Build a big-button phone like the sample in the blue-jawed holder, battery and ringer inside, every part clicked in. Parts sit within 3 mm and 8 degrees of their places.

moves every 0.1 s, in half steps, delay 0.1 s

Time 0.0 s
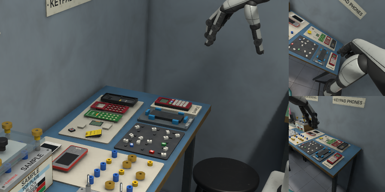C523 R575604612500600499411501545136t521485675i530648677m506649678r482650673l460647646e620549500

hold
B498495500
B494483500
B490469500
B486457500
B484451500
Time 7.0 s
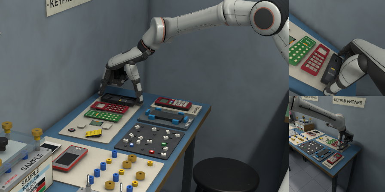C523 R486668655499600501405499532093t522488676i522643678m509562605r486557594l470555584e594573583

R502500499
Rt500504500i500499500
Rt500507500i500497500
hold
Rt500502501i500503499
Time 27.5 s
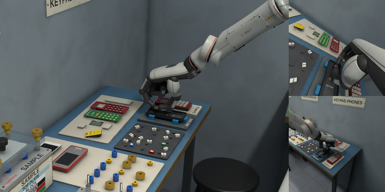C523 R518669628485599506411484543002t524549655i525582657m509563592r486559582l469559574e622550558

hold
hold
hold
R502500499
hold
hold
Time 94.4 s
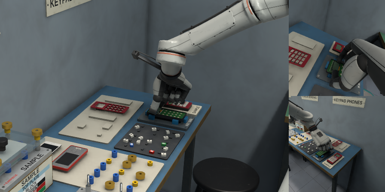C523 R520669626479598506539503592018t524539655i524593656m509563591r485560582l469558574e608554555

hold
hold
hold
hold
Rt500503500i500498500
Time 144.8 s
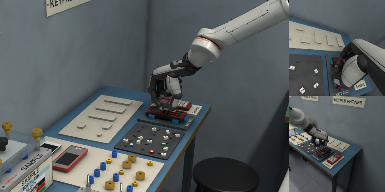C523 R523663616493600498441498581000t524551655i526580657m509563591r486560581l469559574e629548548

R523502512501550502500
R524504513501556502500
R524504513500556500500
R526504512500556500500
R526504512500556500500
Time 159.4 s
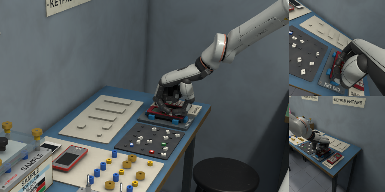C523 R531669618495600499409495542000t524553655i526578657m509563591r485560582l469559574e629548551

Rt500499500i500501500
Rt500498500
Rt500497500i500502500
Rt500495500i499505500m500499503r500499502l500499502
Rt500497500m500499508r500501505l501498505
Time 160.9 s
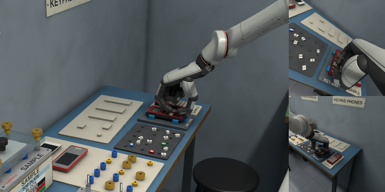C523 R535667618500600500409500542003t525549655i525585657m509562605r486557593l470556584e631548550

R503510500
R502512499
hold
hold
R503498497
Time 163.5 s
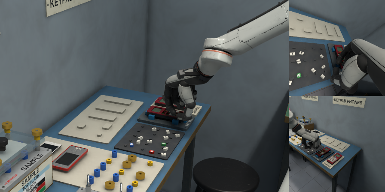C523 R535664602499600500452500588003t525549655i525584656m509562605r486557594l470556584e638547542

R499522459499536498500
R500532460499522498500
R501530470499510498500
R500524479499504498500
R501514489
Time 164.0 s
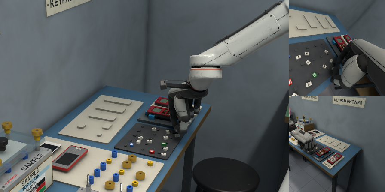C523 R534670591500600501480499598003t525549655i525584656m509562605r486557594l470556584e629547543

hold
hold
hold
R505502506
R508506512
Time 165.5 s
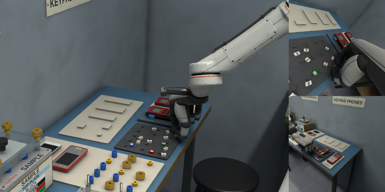C523 R536675592500600500480500598000t525554655i526580657m509562605r486557594l470556584e628548544

Rt500502498i500497498m500500496r500500496l500500497
R501496502m500499495l501500496
R502480506500498500500t501504498i501496498r500500496
R502462514498494501500m500500495r500500496l501501496
R504450526500486503500m500500495r500500496
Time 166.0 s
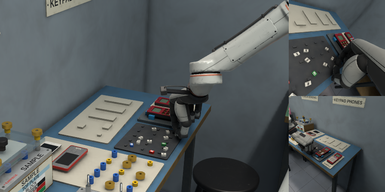C523 R536673593500600500480500598000t524553655i526579657m509561601r486557590l470556581e629547544

R504452533501474504500r500501496l500501497
R507468536501460504500m500500496r500501496l500501497
R505486537500452506500
R504496533500460506500m500501497r500501497l500501497
R504498526500468506500
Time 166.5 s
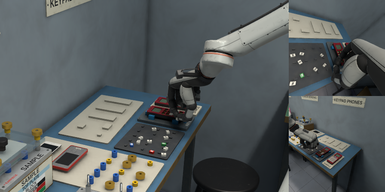C523 R536664602497600498449500586000t525553655i527579657m509561594r486558583l469558575e641547541

R504498520500470506500m500502498r499502498
R504498520500474506500
R504498517501478504500
R503500516500482503500
R503500513500484503500
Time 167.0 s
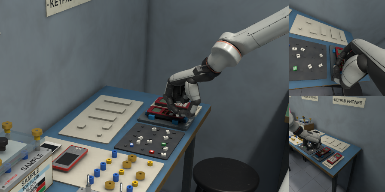C523 R537664607494600497430498572000t525553655i527579657m509563591r485560581l469559574e641547541

R502500514500484503500
R504502515500484503500
R503502516500482503500
R502502514498480501500
R501502517498480501500
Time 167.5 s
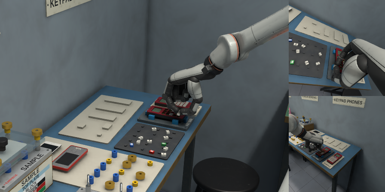C523 R537664611493600495419497558000t525553655i527579657m509564591r485560581l469559574e638547543

R501504517498480504500
R501506517498482504500
R501512517500486503500
R502512512
hold
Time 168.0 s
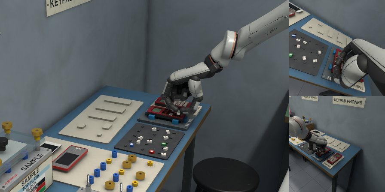C523 R537667615492599492411496545000t525553655i527579657m509564591r485560581l469559574e634547548

hold
R500500500500504500500
R500504500500508500500
hold
R503504500
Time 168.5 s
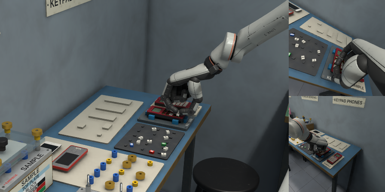C523 R537668616491599492412496547000t525553655i527579657m509564591r485560581l469559574e633547548

hold
R503502500502500499500
R502502499507500496500
R500502497513500494500
hold
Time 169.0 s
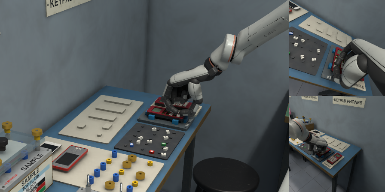C523 R537669616493600495412496548000t525553655i527579656m509564591r485560581l469559574e634547548

hold
hold
Rt500503499i500497499
Rt500501500i500499500
Rt500499500i500501500
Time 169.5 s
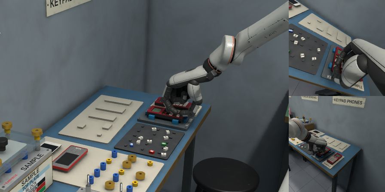C523 R537669616494600499412496548000t525553655i526579657m509564591r485560581l469559574e634547547

Rt500498500i500502500
R502498499t500497500i500503500
Rt500497500i499504500m500499505r500498503l500499502
Rm500499508r500498506l500500505
Rm499500509r500499505l500498505
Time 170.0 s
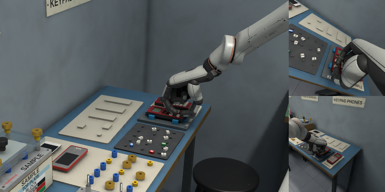C523 R537669616494600499412496548001t525550655i526583657m509563594r486558583l469558575e634547547

Rm500500503r500500503l501499503
R500498500m500500503r500500503l502497505
R500496500502500499500m500500503
R503492497500500494500r500500503
R506490498501500489500m500500503r500500503l500500502
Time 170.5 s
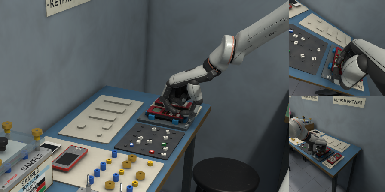C523 R537668616495600499412496548002t525549655i525584657m509562601r486558589l470555582e634547547

R514494498r500500503
R521500498m500500502r500500503
R517504499l500501501
R507508499
R501512502
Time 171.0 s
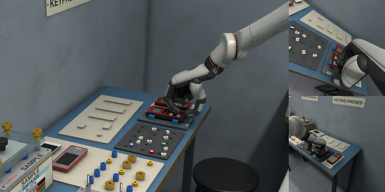C523 R541668615500600500412500548002t525549655i526584657m509562605r486557593l470555584e636547545

R500510500
R502508499
R503506497i499502502
R503496497
R503488497
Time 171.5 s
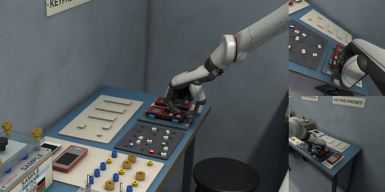C523 R541669616499600500412499548001t525549655i526583655m509562605r486558594l469556585e635547546

R502490499
R500494500
hold
hold
hold
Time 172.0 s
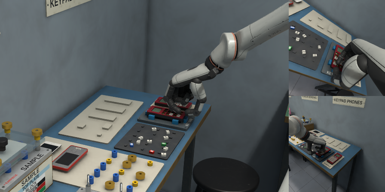C523 R541667615500600500412500548002t525550655i525584657m509562605r486558594l469556585e636547545

hold
hold
R500500500
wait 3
R496488485500502500500
R490480467500506500500
R483482446500506500500
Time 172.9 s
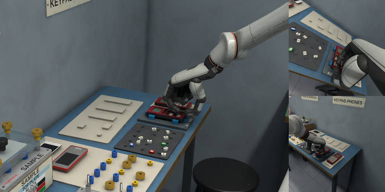C523 R540666613500600500413500549002t525550655i525584657m509562605r486558594l469556585e637547545

R479488434500506500500
R478492427500508500500
R476494426500508500500
R478498427497508500500
R476502426497508500500
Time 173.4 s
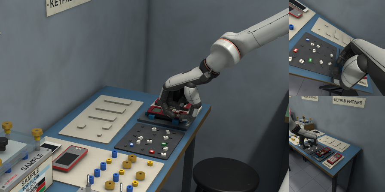C523 R534663595500600501416500555002t525550655i525584657m509562605r486558594l469556585e643547540

R473504421498510501500
R472508414498510501500
R474520420497508500500
R477532433497506500500
R484534450
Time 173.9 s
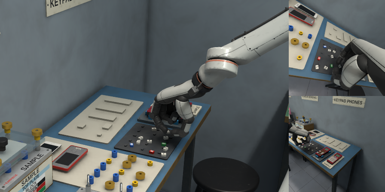C523 R526668572500600501422500562002t525550655i525584657m509562605r486558594l469556585e641547541

R493528470
R498518486
hold
hold
hold
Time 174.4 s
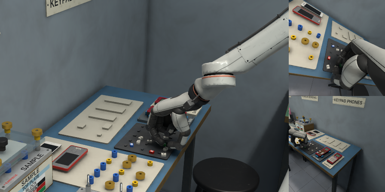C523 R525672567500600500422500562002t525550655i525584657m509562605r486558594l469556585e637547541

hold
R500500500
R500500503
R501504507500502500500
R502508512
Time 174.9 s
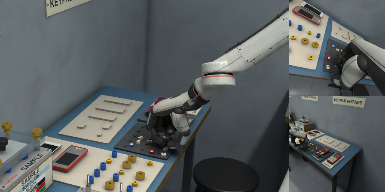C523 R525672568500600500422500562002t525550655i525584657m509562605r486558594l469556585e637547541

R499510511
R499510508
R501508504
R503504503t500504500i501495500
R501500502t500505500i501494500
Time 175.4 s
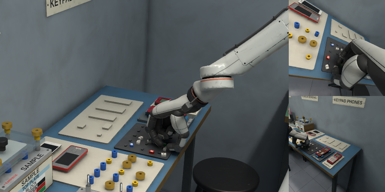C523 R525675570500600500422500563002t525550655i525584657m509562605r486558594l469556585e635547542

Rt500505500
Rt500504500i501494500
Rt500498500i501494500
Rt500501498i500497498r500500499l501500499
R503502500t500504497i500497497m500499495r500500496l501500496
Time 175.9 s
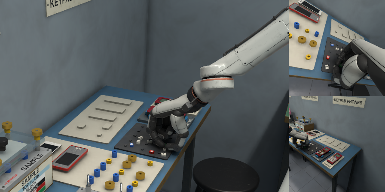C523 R525675570500600500422500563000t525552656i527577658m509562605r486558594l469556585e635547542

Ri500499497
R503492503500502500500t501506498i501496498m500500495r500500496l501501496
R503470510500506500500m500500495r500500496l501501496
R507450520500516500500r500500496
R510448528500530500500m500500496r500501496l500501497
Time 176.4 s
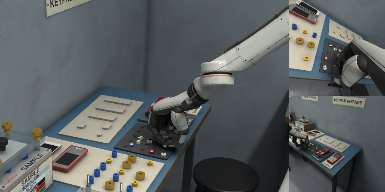C523 R525671571500600500425500566000t524553655i527578657m509562597r486557588l470557579e636547542

R511460532498542501500m500500496r500501496l500501497
R511478535498552501500
R510490536500556500500m500501497r500501497l500501498
R510496533502558499500
R510498533502558499500r499502498
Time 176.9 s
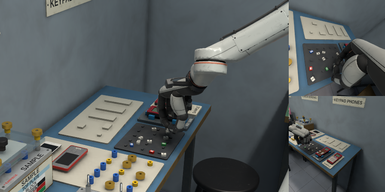C523 R528663580498600499460500592000t524553655i527578657m509562592r486559582l469558575e637547542

R511498535500560500500
R511496535500558500500
R511496535502558499500
R511498535502558499500
R511498535500558500500
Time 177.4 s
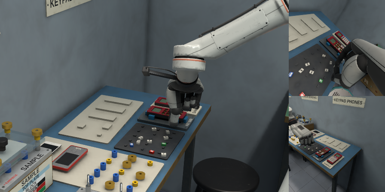C523 R531662590497600500515500599000t524553655i527578657m509563592r485560581l469559574e624548543

R511498535501558502500
R511498535500558500500
R511500535502558499500
R511502538502560499500
R513504537502558499500
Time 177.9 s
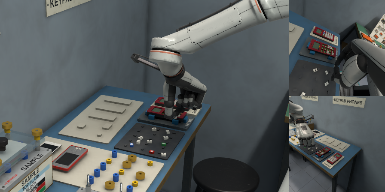C523 R534662600497600503569500572000t524553655i527578657m509563592r485560581l469559574e607553549

R511504535502558499500
R511504535501558502500
R511506535501558502500
R513504537502556499500
R513504537502556499500
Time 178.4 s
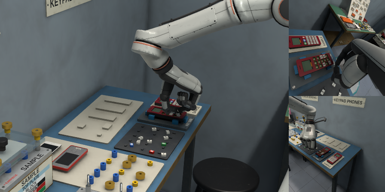C523 R536663609499600506596500529000t524553655i527578657m509563592r485560581l469559574e598559556

R511504535500556500500
R511504535501556502500
R511504535501554502500
R511506532501550502500
R509510526500542500500
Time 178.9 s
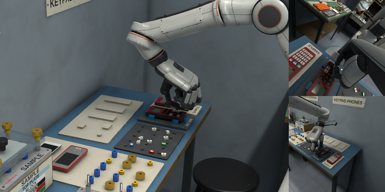C523 R539664618502600507597500476000t524553655i527578657m509563592r485560581l469559574e590567568

R507512518500532500500
R505510512501520502500
R504504505501510502500
hold
hold
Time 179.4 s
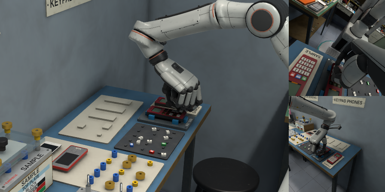C523 R540667622504600507589500455000t524553655i527578657m509563592r485560581l469559574e588572574

hold
R503502500500502500500
R503504500500504500500
R502504499
R502502499
R502502499
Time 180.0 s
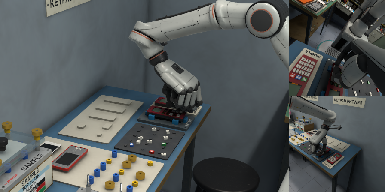C523 R540668622504600507589500454000t524553655i527578657m509563592r485560581l469559574e588572575

R500502497498500501500
R502500499495500504500
R501500502491500505500
R501500502493500504500
R503500500497500503500
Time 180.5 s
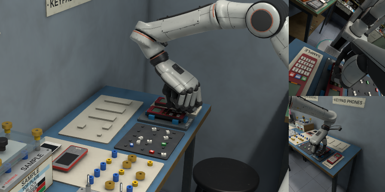C523 R540668622502600504589500454000t525553655i527578657m509563592r485560581l469559574e588572576

hold
hold
Rt501504498i500496498
Rt500501500i500499500
Rt500499500i500501500
